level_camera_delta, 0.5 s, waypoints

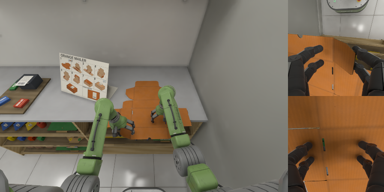R 116 709 430, -1 100 1, -100 -1 -1, 98, tips 19 -58 146, 18 56 147, -18 57 147, -18 -60 146. L -103 684 332, 31 95 0, -95 31 0, 61, tips 19 41 147, 18 -36 147, -18 -36 147, -18 37 147. Base. Head 0 48. Camera 1576, 0 74 67, 100 0 0

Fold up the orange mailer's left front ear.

R500507498499500499504t500500501i500504500m500502500r500503500 L563478502500500528499t500497499i500498500m500498500r500510500 B500500500
